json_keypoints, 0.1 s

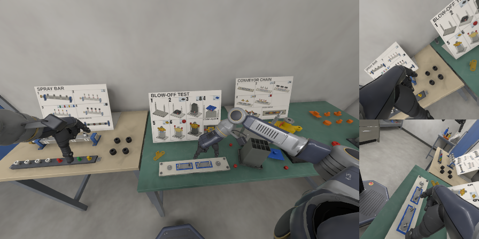R 404 -166 93, -17 0 -99, 2 100 0, 62, tips 15 -5 125, 15 100 126, 6 44 74, -10 41 66, -22 39 60. L 394 298 278, 0 0 -100, -100 0 0, 72, tips 15 12 123, 15 -106 124, 6 -43 75, -10 -40 66, -21 -39 60. Base. Camera 116 -9 608, 73 -8 -67, -11 -99 0
{"right": {"points": [424.1, -166.8, 211.0, 403.2, -207.2, 92.6, 405.0, -125.2, 92.7], "thumb": [15.0, -5.0, 124.6], "index": [15.3, 100.0, 125.5], "middle": [6.3, 44.0, 73.7], "ring": [-9.8, 40.5, 65.7], "little": [-21.6, 39.1, 59.7]}, "left": {"points": [393.8, 298.0, 398.1, 347.8, 297.9, 278.1, 439.4, 297.8, 278.0], "thumb": [15.2, 12.3, 123.0], "index": [15.5, -105.5, 123.8], "middle": [6.3, -43.1, 74.5], "ring": [-9.9, -40.3, 66.2], "little": [-21.4, -39.0, 60.0]}, "base": [0.0, 0.0, 0.000]}

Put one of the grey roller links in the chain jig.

{"right": {"points": [433.4, -167.2, 225.6, 411.2, -207.1, 107.2, 417.4, -124.5, 107.2], "thumb": [15.0, -5.9, 124.6], "index": [15.4, 100.2, 125.7], "middle": [6.3, 44.1, 73.3], "ring": [-9.9, 40.5, 65.8], "little": [-20.8, 39.5, 59.3]}, "left": {"points": [393.8, 298.0, 397.9, 348.0, 297.9, 277.9, 439.3, 297.8, 277.9], "thumb": [15.1, 12.0, 123.1], "index": [15.7, -105.7, 124.2], "middle": [6.3, -43.1, 74.4], "ring": [-10.1, -39.7, 65.9], "little": [-20.6, -38.9, 60.4]}}
